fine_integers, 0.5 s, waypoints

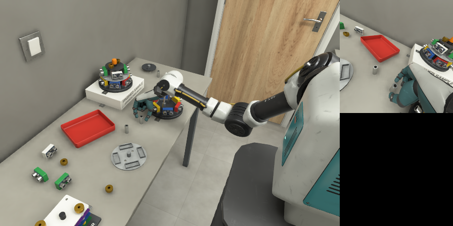R 571 -327 37, 0 28 -96, 100 0 0, 18, tips 15 23 124, 15 70 125, 6 44 74, -10 40 66, -21 40 59. Base. Camera 187 418 737, 25 -74 -63, -92 -38 7
57104,-32663,3651,-20697,-20751,-2961,1840,1523,2345,12449,1511,6997,12542,616,4374,7421,-983,4004,6591,-2111,3951,5915,0,0,0

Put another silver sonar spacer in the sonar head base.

57100,-32658,3662,-20614,-20830,-2888,956,1523,2945,12449,1511,6497,12542,609,4387,7381,-989,3995,6588,-2082,3955,5923,-17,-15,-7
